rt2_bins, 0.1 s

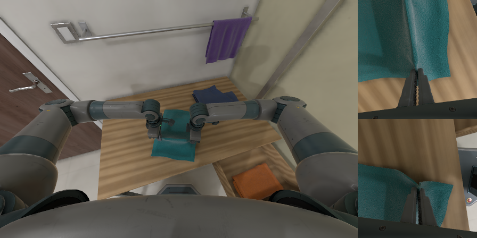R 425 -79 845, 0 0 -100, -100 9 0, 6. L 443 114 845, 0 0 -100, -100 9 0, 5. Base. Head 0 54. Camera 128 0 1483, 58 0 -82, 0 -100 0

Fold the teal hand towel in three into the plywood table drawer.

0 131 127 140 128 128 128 247 130 128 140 128 127 130 246 128 128 128 128 128
